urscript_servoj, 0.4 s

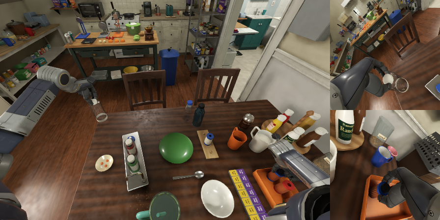R joints 92 62 -108 75 29 -80 114, 307 -609 86, 0 -1 -100, -34 -94 1, 35, tips 16 21 124, 24 71 126, 6 70 126, -10 43 56, -22 41 51. L joints 49 77 -68 70 57 -70 18, 646 340 335, 0 0 -100, -100 -5 0, 24, tips 16 -26 124, 25 -65 126, 7 -65 125, -10 -43 56, -22 -42 51. Torso joints 664. Base. Camera 114 -6 777, 70 -5 -71, -7 -100 0
servoj([1.6094, 1.0869, -1.8843, 1.3153, 0.4993, -1.3898, 1.9820]) # right
rq_move(163) # right
set_thumb([0.016, 0.021, 0.124]) # right
set_index([0.024, 0.071, 0.126]) # right
set_middle([0.006, 0.070, 0.126]) # right
set_ring([-0.010, 0.043, 0.056]) # right
set_little([-0.022, 0.041, 0.051]) # right
servoj([0.8565, 1.3357, -1.1804, 1.2148, 1.0026, -1.2194, 0.3221]) # left
rq_move(192) # left
set_thumb([0.016, -0.026, 0.124]) # left
set_index([0.025, -0.065, 0.126]) # left
set_middle([0.007, -0.065, 0.125]) # left
set_ring([-0.010, -0.043, 0.056]) # left
set_little([-0.022, -0.042, 0.051]) # left
set_torso([0.664])
set_base([0.000, 0.000, 0.0000])

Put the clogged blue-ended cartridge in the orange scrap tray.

servoj([1.6259, 1.1102, -1.8630, 1.3644, 0.5146, -1.4354, 1.9735]) # right
rq_move(139) # right
set_thumb([0.016, 0.016, 0.125]) # right
set_index([0.024, 0.077, 0.126]) # right
set_middle([0.006, 0.076, 0.126]) # right
set_ring([-0.010, 0.042, 0.056]) # right
set_little([-0.021, 0.041, 0.052]) # right
servoj([0.8576, 1.3362, -1.1798, 1.2164, 1.0031, -1.2204, 0.3223]) # left
rq_move(233) # left
set_thumb([0.021, -0.067, 0.105]) # left
set_index([0.021, -0.042, 0.117]) # left
set_middle([0.005, -0.044, 0.115]) # left
set_base([0.000, 0.000, 0.0001])
